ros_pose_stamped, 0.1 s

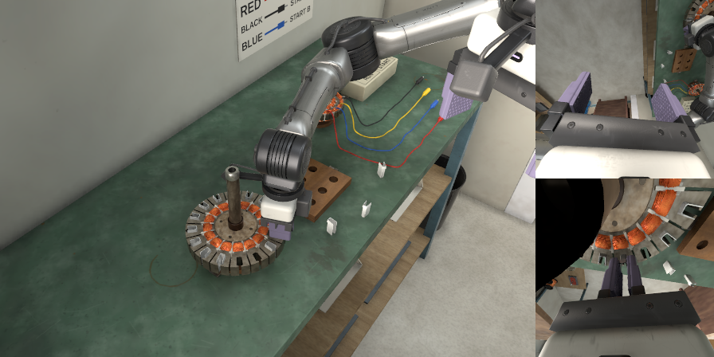R 597 -262 97, 0 0 -100, -72 -69 0, 12. L 531 11 469, 0 0 -100, 0 -100 0, 94. Base. Camera 912 208 746, -38 -63 -68, -85 52 0
right_pose: {position: {x: 0.5972, y: -0.2622, z: 0.0965}, orientation: {x: 0.920, y: -0.392, z: 0.000, w: 0.000}}
right_gripper: {position: 0.0117}
left_pose: {position: {x: 0.5308, y: 0.0108, z: 0.4695}, orientation: {x: 1.000, y: 0.000, z: 0.000, w: 0.000}}
left_gripper: {position: 0.0940}
base: {forward: 0.0000, left: 0.0000, turn_left: 0.000}

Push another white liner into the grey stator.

right_pose: {position: {x: 0.5972, y: -0.2622, z: 0.0905}, orientation: {x: 0.920, y: -0.392, z: 0.000, w: 0.000}}
right_gripper: {position: 0.0092}
base: {forward: 0.0001, left: -0.0002, turn_left: 0.000}
